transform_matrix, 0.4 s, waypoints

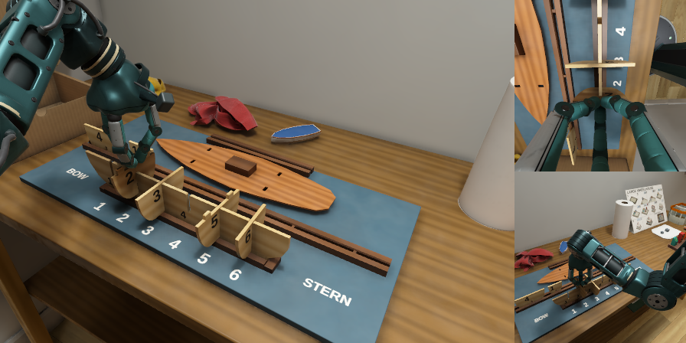R 267 342 121, 0 0 -100, -98 -18 0, 3, tips 0 -9 153, 8 5 153, -10 6 152. Camera 290 -215 452, 28 78 -56, 95 -32 3
matrix: 0.178 -0.984 0.003 0.267 -0.984 -0.178 -0.001 0.342 0.002 -0.003 -1.000 0.121; gripper: 0.003; thumb: 0.000 -0.009 0.153; index: 0.008 0.005 0.153; middle: -0.010 0.006 0.152

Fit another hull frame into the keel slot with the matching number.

matrix: 0.178 -0.984 0.002 0.267 -0.984 -0.178 -0.002 0.342 0.002 -0.001 -1.000 0.100; gripper: 0.000; thumb: 0.000 -0.005 0.153; index: 0.004 0.002 0.152; middle: -0.006 0.004 0.152
